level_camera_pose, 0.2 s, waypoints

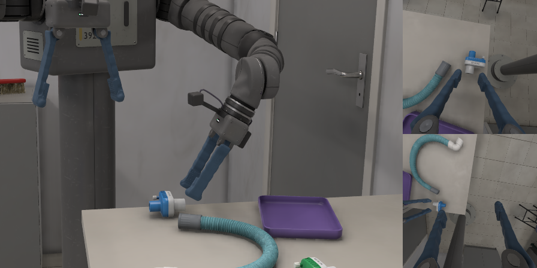R -202 182 1103, 0 100 0, -86 0 -52, 124. L -8 381 1254, -48 87 -9, -19 -1 98, 44. Camera 1240, 1 21 98, 100 -2 0
R449545526500600500414500448124 L498595564452587491481499598044

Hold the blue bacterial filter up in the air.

L494602563
